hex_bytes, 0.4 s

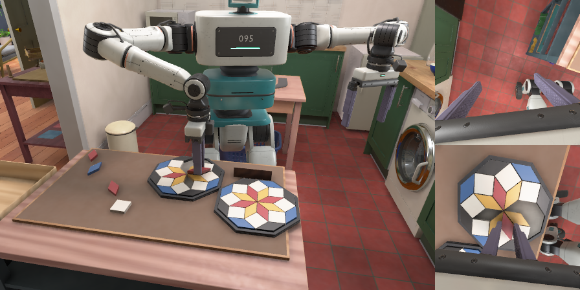R -51 502 784, 0 100 1, 16 -1 99, 28. L 475 378 881, 0 100 0, -96 0 -29, 128. Base. Camera 545, 1 48 88, 100 -1 0

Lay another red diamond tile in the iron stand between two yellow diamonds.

8037FE840800800800D2F800800800800800800000800800800
